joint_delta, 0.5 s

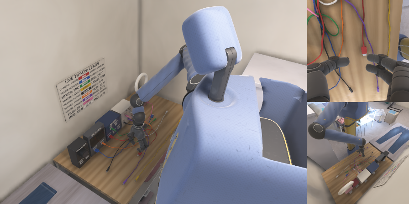R joints 54 75 -96 123 -54 -28 -24, 437 -434 68, 4 5 -100, -88 47 -1, 42, tips 0 -33 158, 15 32 160, -15 32 160. Torso joints 914. Base. Camera 96 514 1234, 19 -76 -61, -96 -28 4

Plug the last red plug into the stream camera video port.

R475501477486549495330499t500500500i500500500m500500500 B500500500
